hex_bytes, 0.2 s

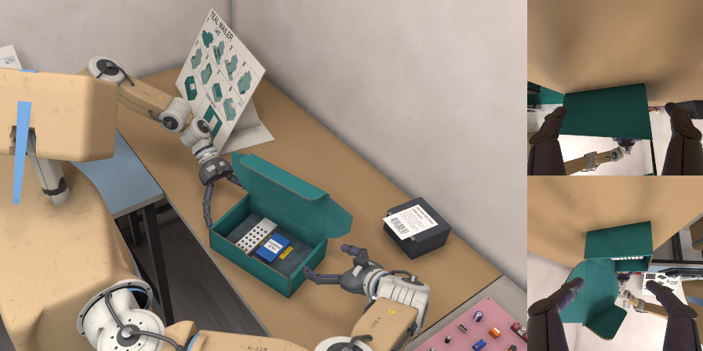R 163 884 679, -49 47 73, -83 0 -56, 92, tips 0 -54 146, 0 54 147. L -46 979 906, 47 53 -70, 83 0 56, 126, tips 0 80 143, 0 -79 144. Base. Camera 1019, 2 68 73, 100 -3 0

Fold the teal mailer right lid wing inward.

8008008008008008004518008008008008008008027CE80D7948007B900080089978D80075A78D800800800
